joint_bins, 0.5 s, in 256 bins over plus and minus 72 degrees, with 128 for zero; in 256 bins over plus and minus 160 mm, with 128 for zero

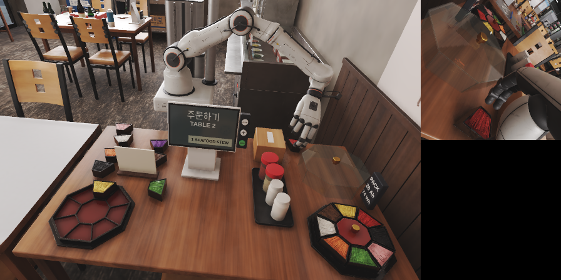R joints -78 51 70 -66 88 73, 328 599 60, -3 -24 -97, 99 -14 0, 70, tips 21 21 177, 34 112 178, 9 113 178, -14 57 94, -30 56 84. Torso joints 460. Base. Camera 1275 241 719, -80 -4 -60, -8 100 5

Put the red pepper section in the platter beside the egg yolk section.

128 131 128 129 125 132 132 128 128 128 128 128 128 128 128 128 128 128 128 128 128 128 128 128 128 128
